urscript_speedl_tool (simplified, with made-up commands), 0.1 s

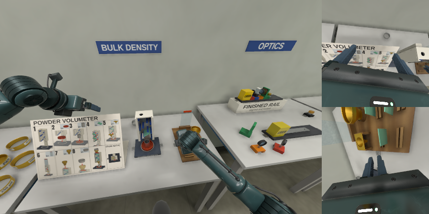R 117 505 409, 3 80 60, 21 58 -78, 12. L -334 262 390, 1 72 70, 100 1 -2, 106. Base. Camera 606, 0 54 84, 100 0 0

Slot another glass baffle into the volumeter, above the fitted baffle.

right: speedl(in_tool([0.135, 0.035, 0.027, -0.71, -0.07, 0.20]), a=5)
right: rq_move(226)
left: speedl(in_tool([0.000, 0.000, 0.000, 0.00, 0.00, 0.00]), a=5)
left: rq_move(9)
set_base([0.000, 0.000, 0.00])
